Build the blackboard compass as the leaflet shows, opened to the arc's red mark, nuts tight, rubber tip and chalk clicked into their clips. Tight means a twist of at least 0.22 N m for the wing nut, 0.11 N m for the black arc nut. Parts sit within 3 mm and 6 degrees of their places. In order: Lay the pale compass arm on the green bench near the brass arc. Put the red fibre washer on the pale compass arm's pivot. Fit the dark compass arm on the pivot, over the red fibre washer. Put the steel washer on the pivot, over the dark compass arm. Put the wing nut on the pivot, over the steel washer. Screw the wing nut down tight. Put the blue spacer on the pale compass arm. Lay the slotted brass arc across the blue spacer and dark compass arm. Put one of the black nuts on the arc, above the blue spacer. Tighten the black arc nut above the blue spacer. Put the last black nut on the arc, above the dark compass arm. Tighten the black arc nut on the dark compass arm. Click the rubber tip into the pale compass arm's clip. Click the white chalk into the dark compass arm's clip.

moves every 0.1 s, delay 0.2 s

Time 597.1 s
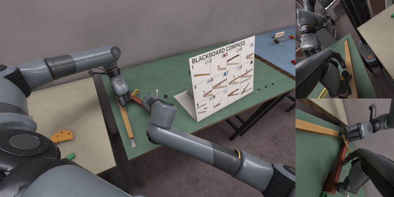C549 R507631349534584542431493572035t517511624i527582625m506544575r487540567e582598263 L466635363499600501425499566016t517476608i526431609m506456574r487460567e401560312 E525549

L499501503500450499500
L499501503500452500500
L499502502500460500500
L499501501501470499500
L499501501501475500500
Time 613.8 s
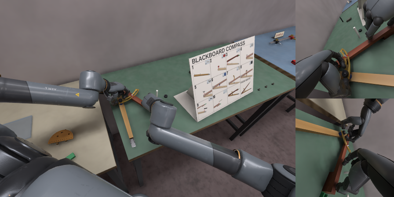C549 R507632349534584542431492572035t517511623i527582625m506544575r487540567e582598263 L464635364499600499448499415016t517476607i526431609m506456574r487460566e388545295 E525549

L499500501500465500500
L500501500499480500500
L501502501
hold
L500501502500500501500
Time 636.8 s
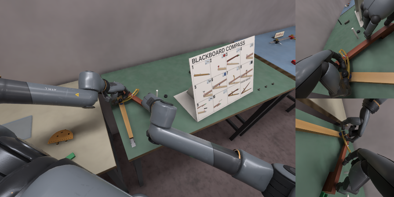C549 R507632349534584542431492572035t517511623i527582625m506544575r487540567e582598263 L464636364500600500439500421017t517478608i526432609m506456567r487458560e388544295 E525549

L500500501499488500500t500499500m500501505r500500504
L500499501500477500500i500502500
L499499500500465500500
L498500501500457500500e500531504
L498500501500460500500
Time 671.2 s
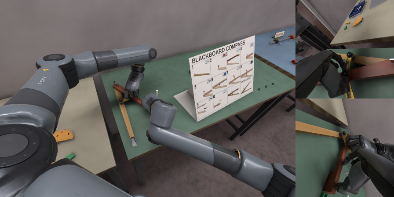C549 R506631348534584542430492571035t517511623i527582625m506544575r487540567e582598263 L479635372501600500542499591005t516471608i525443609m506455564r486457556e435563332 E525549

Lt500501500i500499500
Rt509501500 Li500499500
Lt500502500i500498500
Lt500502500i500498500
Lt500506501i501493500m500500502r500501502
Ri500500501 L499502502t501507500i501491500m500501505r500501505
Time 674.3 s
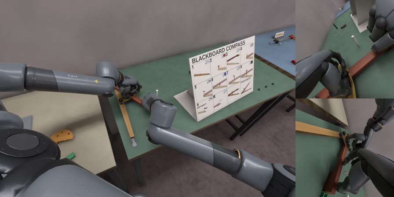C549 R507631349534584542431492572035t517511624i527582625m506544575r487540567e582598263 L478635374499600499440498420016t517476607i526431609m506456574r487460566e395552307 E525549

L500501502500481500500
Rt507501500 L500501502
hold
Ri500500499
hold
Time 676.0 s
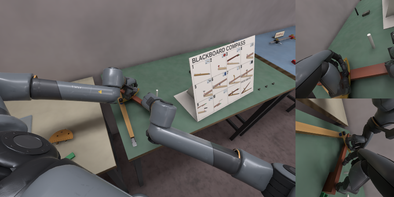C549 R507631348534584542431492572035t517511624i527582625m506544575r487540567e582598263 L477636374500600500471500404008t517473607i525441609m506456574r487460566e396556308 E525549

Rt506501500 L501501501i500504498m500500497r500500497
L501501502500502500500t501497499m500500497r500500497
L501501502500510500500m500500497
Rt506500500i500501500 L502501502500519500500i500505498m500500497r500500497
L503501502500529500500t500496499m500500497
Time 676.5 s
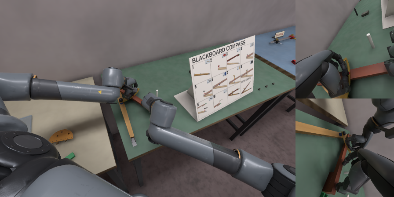C549 R507631349534584542431492572035t517511623i527582625m506544575r487540567e582598263 L477636374500600500465500406006t517471607i525440609m506456569r487459561e396555307 E525549

Re501502497 L503502501499536500500t500497499m500500497r500499497e503481503
L502502501499536500500t500496499m500500497e508475508
Rt506501500 L501501502500531500500i500506498r500499498
L501502502500527500500t501494498i499506497m500499498r500499499
L501502502499527500500t501493497i499507496r500499499
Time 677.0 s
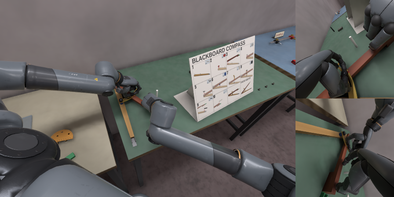C549 R507631348534584542431492572035t517511623i527582625m506544575r487540567e582598263 L478636374500600500422500438006t517471607i525441609m506456565r487459558e397548309 E525549

L501502501499529500500t501492497i499508496e511498511
L502502500499532500500
Rt506501501 L502501500499533501500
L502501500499538500500
L502501500499545500500
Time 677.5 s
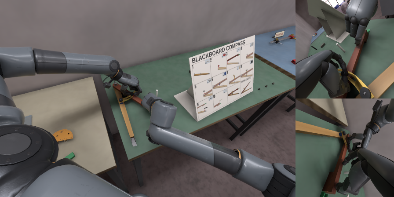C549 R507631349534584542431492572035t517511623i527582625m506544575r487540567e582598263 L479635374500600501400500492005t517470607i525442609m506455563r486457557e403547316 E525549

L502502499499551501500
L501502498499553501500e536518523
L500502498499553501500
L500502498500553501500
L499502498500553501500e537509516
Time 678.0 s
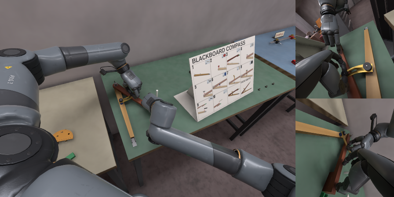C549 R507632348534584542431492572035t517511623i527582625m506544575r487540567e582598263 L480636373501600501433500574005t516470607i525442609m506455563r486457557e419558326 E525549

L499502498499553502500
Rt507501501 L498502498499552502500
L498502498500551502500e521501506
L498502499500544502500
L498502499500533502500
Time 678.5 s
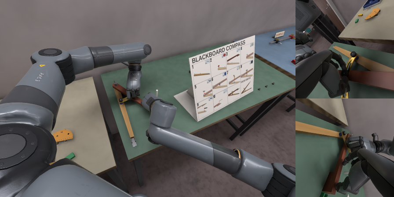C549 R507631348534584542431493572035t517511624i527582625m506544575r487540567e582598263 L479636372501600501523499597005t516470607i525442609m506455563r486457557e435560332 E525549

L498501500500520502500t501496498i500504498
L499502500500509501500t499500500i500501500
L499502500t500501500i500499500
Lt500502500i500499500
Lt500502500i500498500
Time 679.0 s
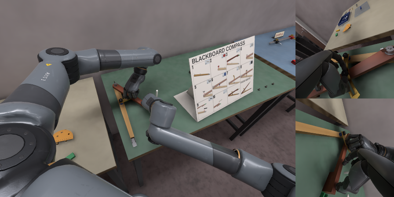C549 R506632348534584542431493572035t517511624i527582625m506544575r487540567e582598263 L479636372501600500553499585006t516471608i525441609m506455563r486457557e437560332 E525549

Lt500503500i500497500
Lt500507501i501492500m500501504r500501504
Rt507500500 Lt501507500i501492500m500502507r500502506
Li501493500m500502507r500502507
Ri500500501 Lt501503499i500497500m500500506r500501505
L501501502500492500500t500498500m500499505r500500504
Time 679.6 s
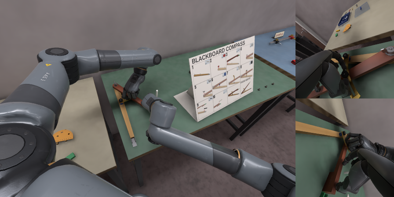C549 R507632349534584542431493572035t517511624i527582625m506544575r487540567e582598263 L479636371500600500553500585018t517479608i526433609m506457568r487459561e436561332 E525549

L501499503500479500500i500502500
Rt506500500 L501498503499465500500t501494499i500505498m500500499r500500499
L501500503499453500500t501491498i499509497m500500497r500500497e487498497
Ri500500499 L501501504500447500500t500499500i500498501m500500501r500500501
Ri500501499 L502500505500445499500
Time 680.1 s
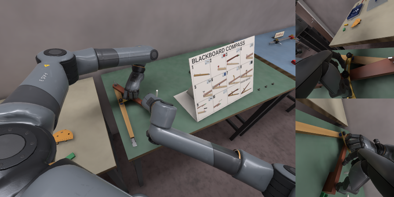C549 R506631348533584542430492571035t517511623i527582626m506544575r487540567e582598263 L479635372500600500518500598014t517476607i526434608m506456573r487460565e433561332 E525549

L501500504499444499500e464492486
L500501504499445499500e461489483
L500501504500445499500e458485478
L499501504500444499500e460481476
L498500504500445499500
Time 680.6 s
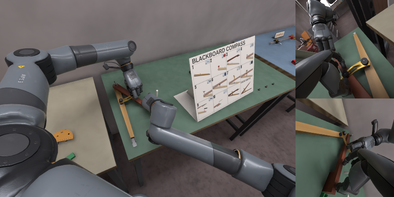C549 R507631349534584542431492572035t517511623i527582625m506544575r487540567e582597263 L480635373499600500425499566016t517476607i526431609m506456575r487460567e415556324 E525549

Rt507500501 L498502502500448500500
L499502502500453500500e480477481
Ri500500501 L499501502501463499500
Rt507500501 L500501502501472499500
L500502501500475499500
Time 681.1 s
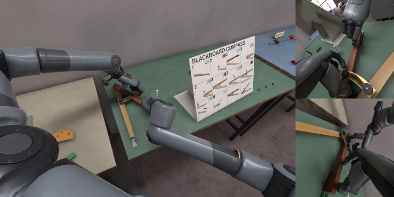C549 R507631349534584542431493572035t517511623i527582625m506544575r487540567e582598263 L479635375499600499403499478016t517476607i526431609m506456575r487460567e402545314 E525549

L500501501500475500500
L500501500500474500500
Rt507500500 L500501501500472499500e489514490
L499502501500471499500e490520491
L498502502501470500500e494522494
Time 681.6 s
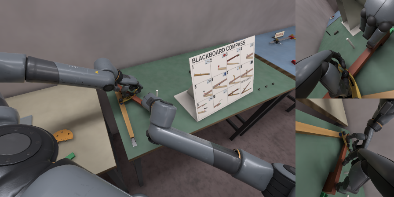C549 R507631349534584542431492572035t517511624i527582625m506544575r487540567e582597263 L478635374499600499424499435016t517476607i526431609m506456575r487460567e397546309 E525549

Ri500501500 L499500503501468500500
L499500502501470499500
L500501502500482499500
L500502502500494500500
hold
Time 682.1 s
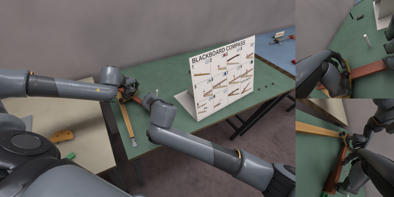C549 R507631348534584542431492572035t517511623i527582625m506544575r487540567e582598263 L477635374501600500469501405016t517476607i526431609m506456575r487460567e396554308 E525549

hold
hold
Ri500501499 L501501501499500500500
L501503501
L501504501499499500500t500497500i500503500
L500504502t500495500i499505500
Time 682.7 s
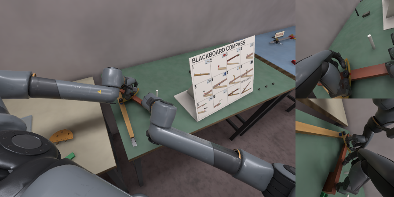C549 R507631348534584542431492572035t517511623i527582625m506544575r487540567e582597263 L477635374500600500471500404016t517476607i526431609m506456575r487460567e396554308 E525549

Ri500500501 Li499505500
Li499505500
Lt500503500i499505500
Li499505500
Li499505500
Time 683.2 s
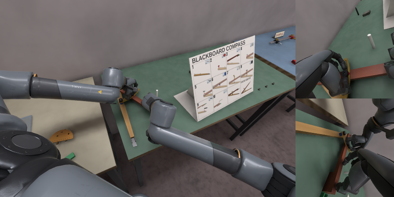C549 R507631349534584542431492572035t517511623i527582625m506544575r487540567e582598263 L477636374500600500471500404009t517473608i525438609m506456575r487460567e396555308 E525549

Lt500499500i500502499
Lt501495499i500504497m500500498r500500498
Lt501491497i500507495m500500497r500500497
Lt501491497i499508495m500500497
L501501501i500508497m500500497r500500497
L501501501500502500500t501497499i500505498m500500497r500500497
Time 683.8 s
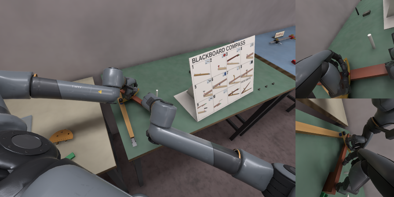C549 R507631348534584542431492572035t517511623i527582625m506544575r487540567e582598263 L477636374500600499472499404006t517472607i525442608m506456572r487459564e396555308 E525549

L502501501500509500500t501498499m500500497r500500497
L502501502500518501500m500500497r500500497
L502501502499528501500m500500497
Re501502497 L503502501499535500500m500500497r500499498e502481502
L503502501499535500500m500500497r500499498e507477507
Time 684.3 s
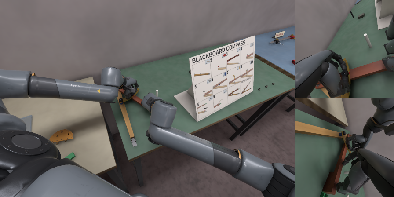C549 R507631349534584542431492572035t517511623i527582625m506544575r487540567e582598263 L478636374500600500459500409006t517471608i525441609m506456568r487459560e396553308 E525549

L501501502500531500500t501497498i499507497m500499498e511479510
L501502502500527500500t501496498m500499498r500499498
L501502502500526500500t501495498i500508496
L501502501499527501500t500494498i499509496r500499499
L501502501499530501500t500493497i499509495e511505512
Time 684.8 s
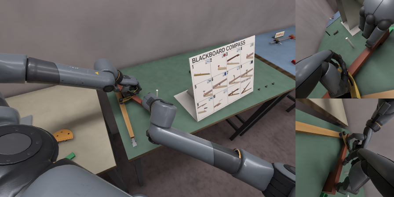C549 R507631349534584542431492572035t517511623i527582625m506544575r487540567e582597263 L478636375499600500413500451006t518471607i525442609m506455564r487458557e400543312 E525549

L502501500499532500500
L502501500499534500500t501493497
L502501500499542500500
L502501499499549501500e527519522
L502502499499552501500
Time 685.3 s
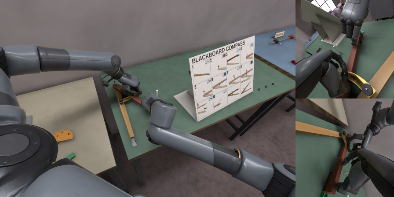C549 R507631349534584542431492572035t517511623i527582625m506544575r487540567e582597263 L479636374499600501400499508006t517471607i525442609m506455563r486457556e407549319 E525549

L501501498499553501500
L500501498499553501500e538516519
L500502498499553501500
L499502497499553501500e536506514
L499501497500553501500
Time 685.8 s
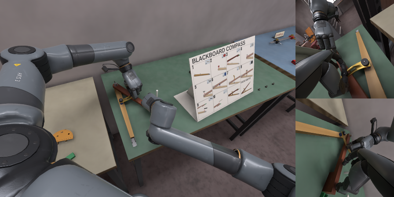C549 R507632348534584542431492572035t517511623i527582625m506544575r487540567e582598263 L480637373500600501449499586006t517471607i525442609m506455563r486457556e426558329 E525549

R504512501 L498502498500552502500
L498502498500548502500
L498501499500537502500
L499501499500525502500t501495498i500506497e505498502
L499502500500513501500t500499499i500502499
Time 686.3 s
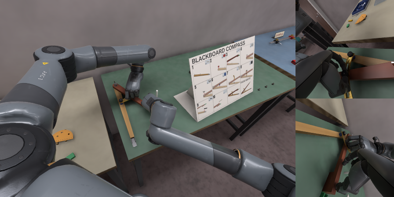C549 R507632348534584542431492572035t517511623i527582625m506544575r487540567e582597263 L479636372501600501531498595006t517471607i525442609m506455563r486457556e435559332 E525549

Lt500501500i500499500
Lt500502500i500499500
Lt500502500i500499500
Lt500502500i500498500
Lt500506500i501491500m500501502r500501502
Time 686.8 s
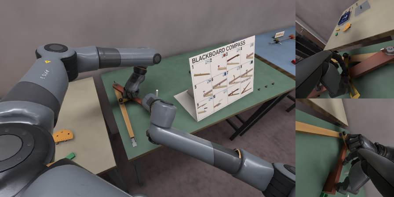C549 R507631348534584542431492572035t517511623i527582625m506544575r487540567e582597263 L479636372501600501553498585009t517473608i525441609m506455563r486457556e437558333 E525549

Lt500507500i501489500m500501506r500501505
L500501501t500504500i501490500m500502507r500501505
Li501493500m500501507r500501506
L500501502499497500500t500498500m500500505r500501505
L501500502499485500500t500497500i500502500m500499504r500501504
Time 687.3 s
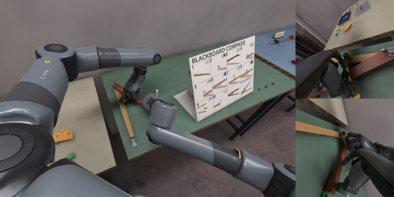C549 R507631348534584542431492572035t517511623i527582625m506544575r487540567e582597263 L479636371501600501553499585020t517480608i526429609m506457570r487459561e436558333 E525549

L502499502500470500500t500497500i500504500
L502499503500457500500r500500501
L502500504500449500500e482498495
L501501504499446500500e475494492
L501500505499445499500e467492488
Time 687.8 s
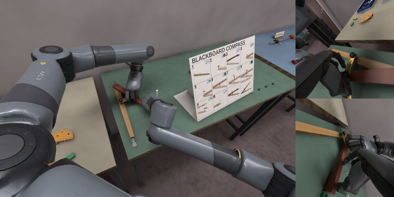C549 R507631348534584542431492572035t517511623i527582625m506544575r487540567e582597263 L479635372499600502495498600016t517476608i526431609m506456575r487460566e432558331 E525549

L501501504500444499500e461490484
L500501504500444499500e459486480
L500501504500445499500e461482478
L499501504500446499500
L499501503500449499500
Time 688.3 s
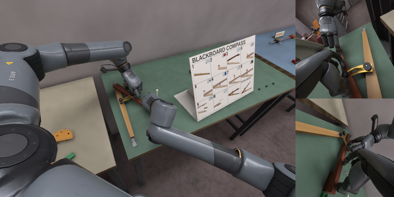C549 R507631348534584542431492572035t517511623i527582625m506544575r487540567e582597263 L480635373498600501417498555016t517476608i526431609m506456575r487460566e417554325 E525549

L498502503500452500500e478477480
L499501503500460500500
L500501502501469499500
L500502501501474499500
L500501501500476499500
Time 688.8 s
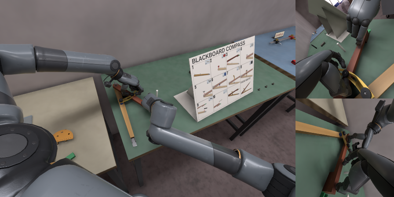C549 R507631349534584542431492572035t517511623i527582625m506544575r487540567e582597263 L478635375498600499405498468016t517476608i526431609m506456575r487460566e402543314 E525549

L500501501500475499500
L500502501500474500500e490510491
L499502501500472500500
L499501502500471500500e493518494
Rt508500501 L500500502501471499500
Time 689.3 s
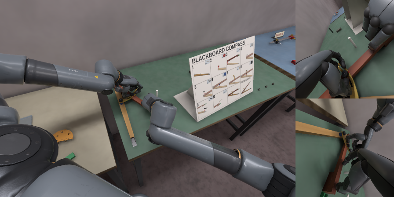C549 R507631349534584542431492572035t517511623i527582625m506544575r487540567e582597263 L478635374499600499426498432016t517476608i526431609m506456575r487460566e399543310 E525549

L498501502501469499500
L499500502500472499500
L500501502500484500500
hold
hold
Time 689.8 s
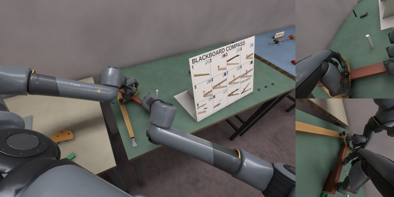C549 R507632348534584542431493572035t517511624i527582625m506544575r487540567e582597263 L477635374500600500471500404016t517476608i526431609m506456575r487460566e397551309 E525549

hold
Rt507499500 L501503502
L501505502i500502501
Lt500497500i500504501
Li500505500
Lt500496500i500505500
